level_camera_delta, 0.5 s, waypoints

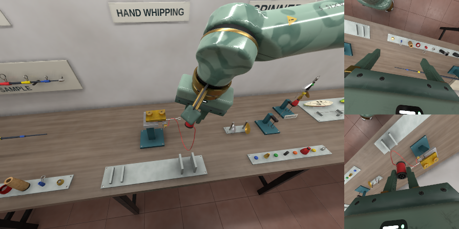R 57 261 251, -11 96 25, -95 -17 25, 26. L -465 242 134, 0 100 0, -99 0 -14, 110. Base. Head -8 45. Camera 525, 0 71 71, 100 0 0

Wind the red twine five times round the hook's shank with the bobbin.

R530619570512453480475 L500500500 B500500500
